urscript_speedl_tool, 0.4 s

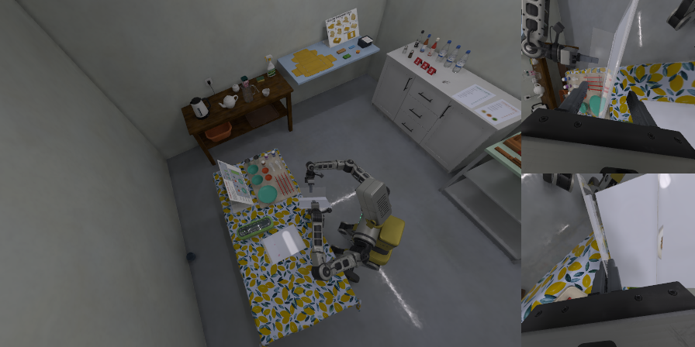R 144 1588 761, -3 80 -60, -3 -60 -80, 2. L 135 1423 558, 3 78 63, -3 63 -78, 70. Base. Camera 1770, -14 85 51, 99 16 0

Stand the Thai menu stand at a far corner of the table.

speedl(in_tool([0.000, 0.000, 0.000, 0.00, 0.00, 0.00]), a=5) # right
rq_move(254) # right
speedl(in_tool([0.000, 0.002, -0.003, 0.00, -0.02, 0.01]), a=5) # left
rq_move(239) # left
set_base([0.000, 0.000, 0.000])
